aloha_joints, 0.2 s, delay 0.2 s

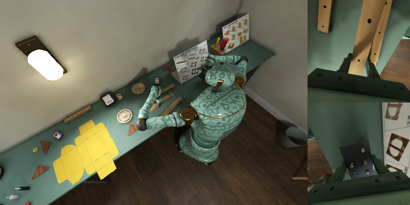R joints 85 65 -66 130 -136 125 -71, 412 -273 897, 0 0 -100, 100 0 0, 72. L joints 101 71 -84 129 -126 113 -64, 410 297 898, -1 0 -100, -100 -8 1, 40. Torso joints 218. Base. Camera -158 585 1999, 47 -21 -86, -53 -84 -9
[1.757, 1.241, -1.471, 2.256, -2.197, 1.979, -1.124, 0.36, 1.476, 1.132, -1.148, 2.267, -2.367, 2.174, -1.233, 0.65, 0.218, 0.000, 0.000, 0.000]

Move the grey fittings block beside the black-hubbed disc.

[1.758, 1.241, -1.471, 2.258, -2.197, 1.981, -1.123, 0.27, 1.481, 1.131, -1.151, 2.269, -2.371, 2.181, -1.233, 0.56, 0.218, 0.006, 0.098, 0.004]
